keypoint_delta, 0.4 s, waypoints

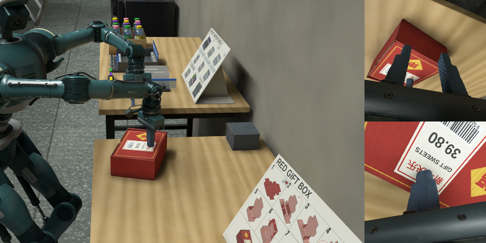R -84 810 1612, 0 100 -1, -60 0 80, 0. L -145 742 1841, 12 92 -37, 96 -1 29, 40. Base. Camera 1682, 2 41 91, 100 -4 0

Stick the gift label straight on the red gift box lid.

R480454497500501499501501499 L501500500499501500499501500 B500500500
